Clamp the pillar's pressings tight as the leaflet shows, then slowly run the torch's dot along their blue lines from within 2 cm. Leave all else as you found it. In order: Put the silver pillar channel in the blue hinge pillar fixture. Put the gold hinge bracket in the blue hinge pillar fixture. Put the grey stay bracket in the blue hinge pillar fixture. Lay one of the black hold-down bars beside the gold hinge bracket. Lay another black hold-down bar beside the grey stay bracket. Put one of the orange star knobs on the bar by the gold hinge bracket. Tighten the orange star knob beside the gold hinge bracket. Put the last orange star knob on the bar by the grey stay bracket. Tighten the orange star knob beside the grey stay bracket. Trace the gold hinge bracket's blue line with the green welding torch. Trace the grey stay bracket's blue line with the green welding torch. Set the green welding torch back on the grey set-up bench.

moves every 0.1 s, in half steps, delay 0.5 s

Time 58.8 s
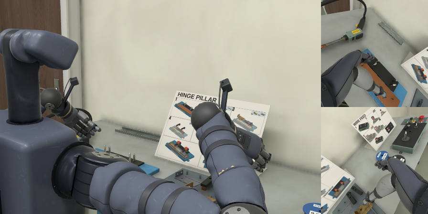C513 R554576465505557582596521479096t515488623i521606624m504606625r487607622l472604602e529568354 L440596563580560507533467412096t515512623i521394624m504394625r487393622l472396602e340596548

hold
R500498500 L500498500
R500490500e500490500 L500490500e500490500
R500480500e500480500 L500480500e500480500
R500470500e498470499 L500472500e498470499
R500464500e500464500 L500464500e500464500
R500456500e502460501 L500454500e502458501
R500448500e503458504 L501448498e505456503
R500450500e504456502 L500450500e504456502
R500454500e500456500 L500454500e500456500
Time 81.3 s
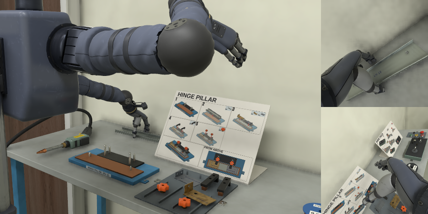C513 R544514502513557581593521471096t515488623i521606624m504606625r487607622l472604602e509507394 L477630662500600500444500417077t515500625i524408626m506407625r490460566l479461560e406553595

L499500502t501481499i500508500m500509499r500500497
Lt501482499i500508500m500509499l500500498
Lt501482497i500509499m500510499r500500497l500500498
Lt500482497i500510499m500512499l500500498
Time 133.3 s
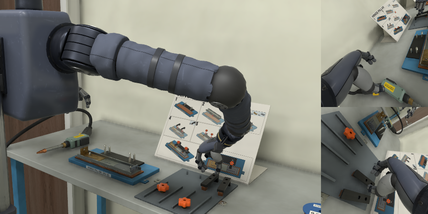C513 R544619524517595524419499559033t515523624i524571625m506571625r490540566l478539559e535532439 L409589622527596491406524478074t515498625i523409625m507409625r490460566l478461559e311516588

hold
Rt500504500i500497500m500496500
Rt500505500i500496500m500495500
Rt500505500m500495500
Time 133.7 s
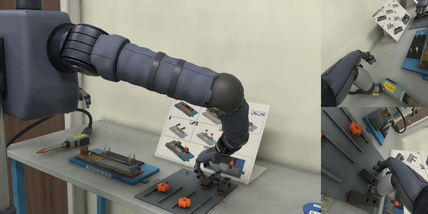C513 R544625525518595525419500559033t515523624i524571625m506571625r490540566l478539559e534534440 L409589622527596491406524478074t515498625i523409625m507409625r490460566l478461559e311516588

Rt500504500i500496500m500495500
Rt500504500i500496500m500495500
Rt500499500i500496500m500495500
Ri500496500m500499500
Ri500496501
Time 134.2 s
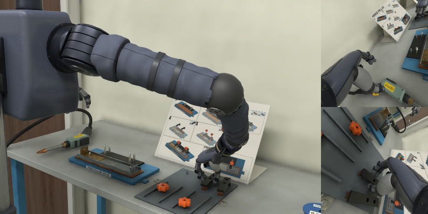C513 R544625525518595525419500559025t515527624i524568625m506566625r490540566l478539559e534535440 L409589622527596491406524478074t515498625i523409625m507409625r490460566l478461559e311516588

Ri500496501m500501500
Rt500506499i499498499m500497499
Rt501518495i499494497m499491497r500500498l501500498
Rt502528490i498489495m499487494r500500497
